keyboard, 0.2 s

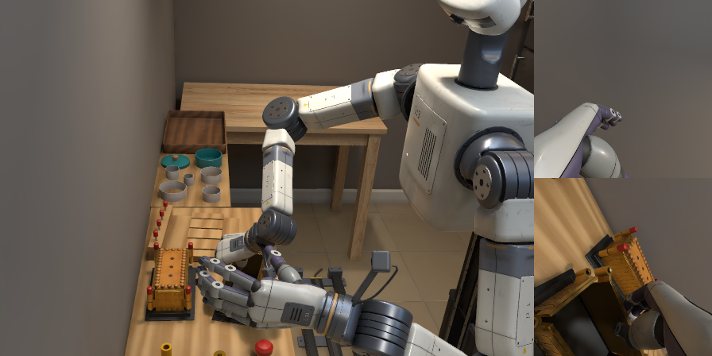R -39 871 1120, 1 88 47, -100 4 -4, 0, tips 18 45 123, 23 59 124, 4 57 125, -13 58 120, -27 63 109. L -12 480 643, -61 -3 79, 78 19 60, 96, tips 15 12 123, 21 -106 124, 4 -106 125, -13 -107 122, -28 -104 102. Base. Camera 953, 3 47 88, 100 -6 0

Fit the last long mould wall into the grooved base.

R> f4
